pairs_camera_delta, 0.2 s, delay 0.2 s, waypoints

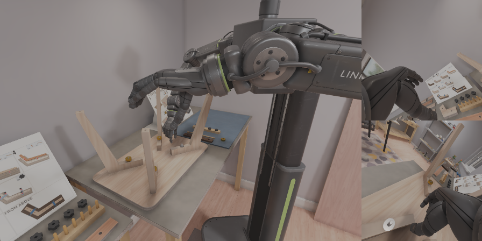R -39 98 1031, 8 92 39, -36 39 -85, 25, tips 13 13 105, 12 66 105, 5 37 62, -8 34 55, -18 33 50. L -45 -15 362, -50 74 45, 83 55 1, 67, tips 12 1 105, 17 -79 106, 3 -79 105, -11 -79 102, -23 -80 90. Base. Camera 605, -1 -92 -39

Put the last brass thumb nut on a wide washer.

R: position x=+41 y=-27 z=+62 rotation rx=-1.0 ry=-8.0 rz=-4.1 grip=+1 thumb thumb_x=+0 thumb_y=+0 thumb_z=+0 index index_x=+0 index_y=+0 index_z=+0 middle middle_x=+1 middle_y=+0 middle_z=+0 ring ring_x=+0 ring_y=-1 ring_z=+0 little little_x=+0 little_y=+0 little_z=+0 | L: position x=+1 y=-1 z=+0 rotation rx=-0.3 ry=-0.3 rz=+0.0 grip=+1 thumb thumb_x=+0 thumb_y=+0 thumb_z=+0 index index_x=+0 index_y=+0 index_z=+0 ring ring_x=+0 ring_y=+0 ring_z=+0 little little_x=+0 little_y=+0 little_z=+0 | base forward=+1 left=+0 turn_left=+0.0
